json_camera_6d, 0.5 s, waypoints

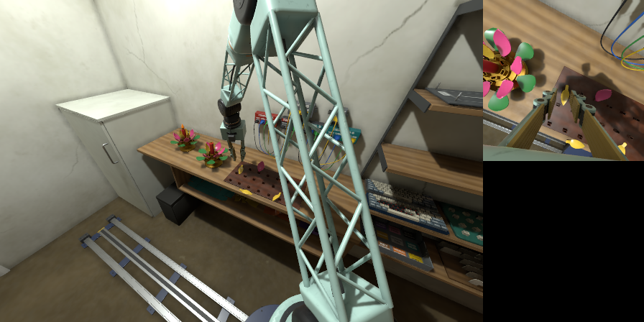R -19 -25 990, 11 68 72, 98 6 -21, 36. Base. Head -20 37. Camera 682, 0 -80 -60
{"arm": {"position": [-0.019, -0.025, 0.990], "rotation": [0.184, -0.727, 0.662, 0.977, 0.060, -0.206], "gripper": 0.036}, "base": [0.000, 0.000, 0.000], "head": [-0.344, 0.640]}

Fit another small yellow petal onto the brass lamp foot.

{"arm": {"position": [-0.004, 0.007, 1.011], "rotation": [0.241, -0.732, 0.637, 0.962, 0.092, -0.257], "gripper": 0.036}, "base": [0.000, 0.000, 0.000], "head": [-0.344, 0.641]}
